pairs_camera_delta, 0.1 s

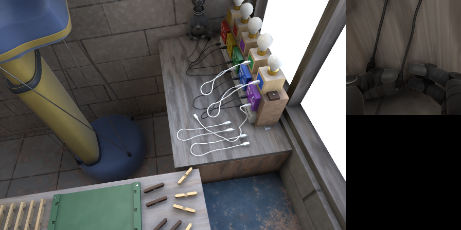R 166 -482 1438, 11 52 85, -98 -8 18, 20, tips 0 -22 158, 15 20 159, -15 21 160. Camera 1683, -10 -58 -81

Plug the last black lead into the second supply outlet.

position x=+4 y=-3 z=-1 rotation rx=-0.1 ry=-0.5 rz=-0.6 grip=+1 thumb thumb_x=+0 thumb_y=+0 thumb_z=+0 index index_x=+0 index_y=+1 index_z=+0
